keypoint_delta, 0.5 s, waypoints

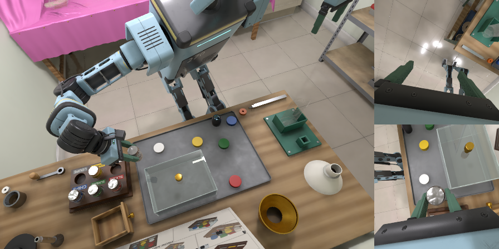R -236 630 283, 46 88 14, 31 -1 -95, 41. L 500 488 736, 0 100 0, -83 0 -55, 110. Base. Camera 769, -6 85 53, 100 8 0

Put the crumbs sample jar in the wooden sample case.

R408531483505500485494500508 L500500500 B500500500
